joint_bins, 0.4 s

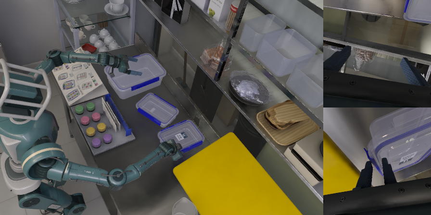R joints 74 36 -75 51 76 -44 18, 736 -310 80, 66 15 -74, 0 98 20, 22. L joints 90 42 -76 88 49 -47 43, 697 176 327, 90 -24 -37, 26 97 -1, 110. Torso joints 399. Base. Camera 53 -965 1508, 40 52 -76, 86 -49 11

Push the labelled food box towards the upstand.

128 127 128 127 128 128 127 79 128 128 128 128 128 128 128 255 128 128 128 128
